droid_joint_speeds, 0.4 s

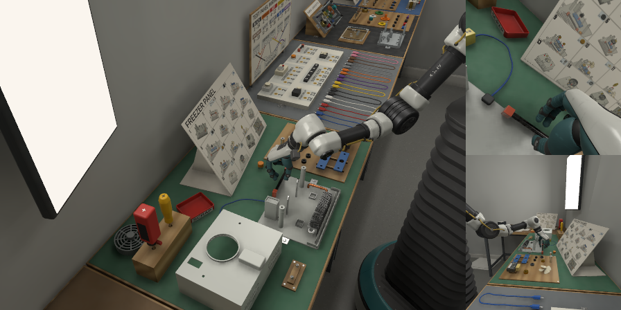R joints 30 11 66 -13 -78 54, 548 -390 34, -7 12 -99, 54 -83 -14, 20, tips 15 29 125, 24 64 126, 6 64 125, -10 40 66, -21 39 60. Torso joints 448. Base. Camera 1183 322 927, -41 -65 -64, -83 55 -3

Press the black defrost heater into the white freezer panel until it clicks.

[-0.01, -0.01, -0.08, -0.01, 0.08, 0.02, 0.79, 0.000, 0.000, 0.000, 0.000, 0.000, 0.000, 0.000, 0.000, 0.000, 0.000, 0.000, 0.000, 0.000, 0.000, 0.000, 0.000, 0.000, 0.000, 0.000]
